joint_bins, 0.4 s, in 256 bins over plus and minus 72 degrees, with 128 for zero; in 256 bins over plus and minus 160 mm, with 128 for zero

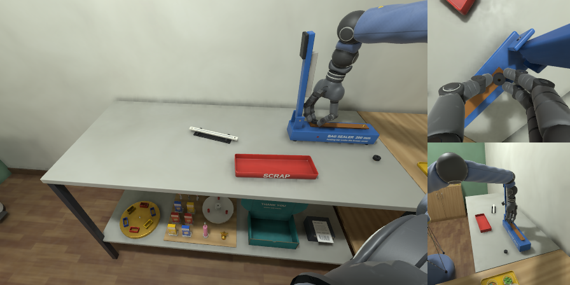R joints -17 111 5 98 -72 20 96, 601 -746 101, 3 4 -100, 99 17 3, 19, tips 0 -23 177, 15 18 178, -15 18 178. Torso joints 566. Camera 131 -45 590, 69 -32 -65, -42 -91 0

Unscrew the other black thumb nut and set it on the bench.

130 132 122 129 134 131 77 0 128 132 127 128 123 127 128 128 127 128
